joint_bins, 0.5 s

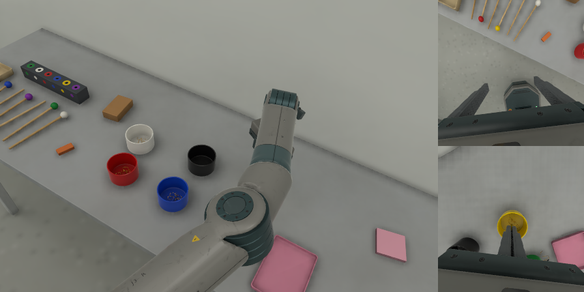R joints 106 58 -119 43 108 -86 48, 635 -717 866, 0 1 -100, -91 -42 0, 3. L joints 113 20 -94 81 -70 97 -119, 644 80 1038, 0 0 -100, 0 -100 0, 128. Torso joints 573. Camera 54 -502 1630, 67 -10 -74, -7 -100 7

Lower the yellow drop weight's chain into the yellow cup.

118 129 133 128 127 134 128 0 128 128 128 128 128 128 128 255 128
